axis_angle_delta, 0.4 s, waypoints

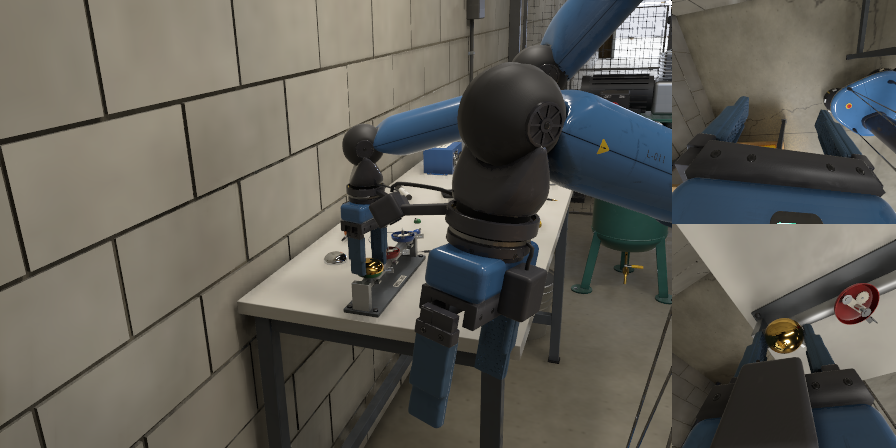R 619 -166 85, 0 0 -100, -58 -81 0, 54. L 519 450 228, 15 2 -99, -60 -79 -11, 94. Base. Camera 575 899 524, 9 -94 -32, -100 -8 -6

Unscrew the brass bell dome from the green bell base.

right position: -0.1 0.0 0.3; rotation: 0.00 -0.01 1.00 51.5; gripper: 4.0
left position: -0.1 0.0 0.0; rotation: -0.14 -0.99 -0.01 0.1
base: 0.0 0.0 0.0
